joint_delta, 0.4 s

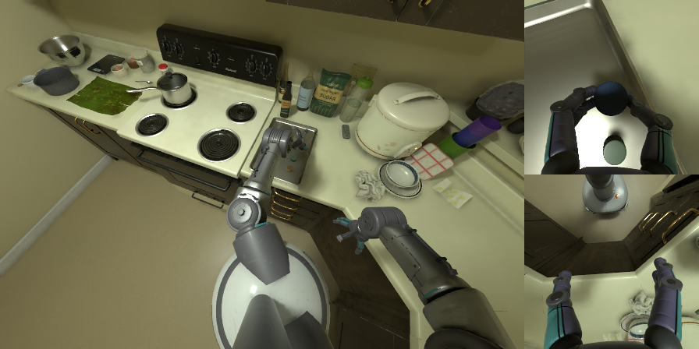R joints 140 -6 53 97 -33 -57 -23, 273 41 224, 0 0 -100, 0 100 0, 83, tips 0 -50 96, 8 49 97, -8 49 97. L joints 103 46 0 57 32 -14 30, 417 485 52, 54 16 -82, 29 -96 0, 27, tips 0 19 96, 8 -19 97, -8 -19 97. Torso joints 458. Camera 6 60 765, 19 44 -88, 92 -40 0

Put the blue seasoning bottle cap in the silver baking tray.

L392532580415508476459485t500494499i500505499m500505499
